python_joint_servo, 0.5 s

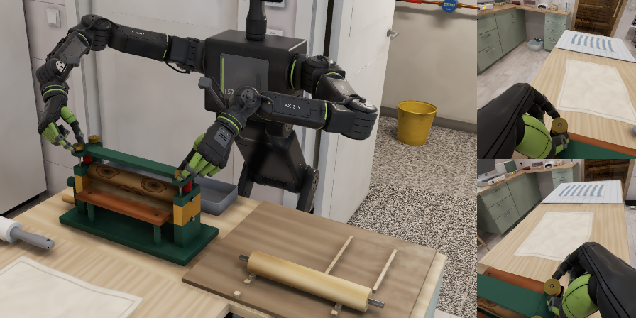R joints -65 136 55 72 149 -33 12, 643 -192 1073, -2 70 -71, 100 3 -1, 12, tips 10 29 123, 15 66 125, 6 45 62, -10 43 56, -22 42 51. L joints 86 40 -75 94 49 -61 103, 645 110 1072, 33 -58 -74, -88 -47 -3, 11, tips 16 -31 123, 15 -68 125, 6 -45 63, -10 -43 56, -22 -42 51. Torso joints 400. Base. Camera 1625 721 1648, -82 -39 -42, -44 90 3
right.servo_j([-1.142, 2.379, 0.965, 1.258, 2.608, -0.571, 0.213])
right.gripper.move(0.012)
right.move_thumb(0.010, 0.029, 0.123)
right.move_index(0.015, 0.066, 0.125)
right.move_middle(0.006, 0.045, 0.062)
right.move_ring(-0.010, 0.043, 0.056)
right.move_little(-0.022, 0.042, 0.051)
left.servo_j([1.492, 0.692, -1.311, 1.648, 0.862, -1.071, 1.789])
left.gripper.move(0.011)
left.move_thumb(0.016, -0.031, 0.123)
left.move_index(0.015, -0.068, 0.125)
left.move_middle(0.006, -0.045, 0.063)
left.move_ring(-0.010, -0.043, 0.056)
left.move_little(-0.022, -0.042, 0.051)
torso.move(0.400)
base.move(0.000, 0.000, 0.000)

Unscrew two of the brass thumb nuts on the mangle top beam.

right.servo_j([-0.920, 2.546, 0.714, 1.360, 2.219, -0.547, 0.752])
right.gripper.move(0.024)
right.move_thumb(0.015, 0.020, 0.124)
right.move_index(0.015, 0.074, 0.125)
right.move_middle(0.006, 0.043, 0.073)
right.move_ring(-0.010, 0.041, 0.062)
right.move_little(-0.021, 0.040, 0.056)
left.servo_j([1.609, 0.619, -1.369, 1.439, 1.187, -1.050, 1.043])
left.gripper.move(0.025)
left.move_thumb(0.014, -0.018, 0.124)
left.move_index(0.015, -0.073, 0.125)
left.move_middle(0.006, -0.043, 0.073)
left.move_ring(-0.010, -0.041, 0.064)
left.move_little(-0.021, -0.040, 0.057)
base.move(0.000, 0.000, 0.001)
